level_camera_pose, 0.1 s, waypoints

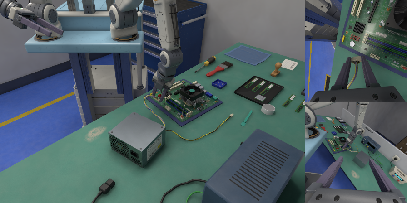R -350 276 773, 88 44 -19, -6 -30 -95, 80. L 19 580 799, -19 94 30, 86 31 -41, 29. Camera 1491, 0 60 80, 100 1 0
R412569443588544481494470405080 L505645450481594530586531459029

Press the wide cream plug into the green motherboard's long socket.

L508645449481597517578525443000
